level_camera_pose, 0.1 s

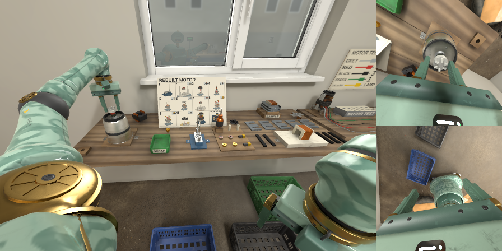R 199 331 94, 1 100 1, 64 0 -76, 110. L -365 277 596, -1 100 -1, -94 -2 -34, 44. Base. Head 50 32. Camera 454, 0 53 85, 100 0 0
R550583273501600501564500424110 L409569399499600499406498466044 B500500500 E500500

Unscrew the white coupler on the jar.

L409569399499600499401499517044
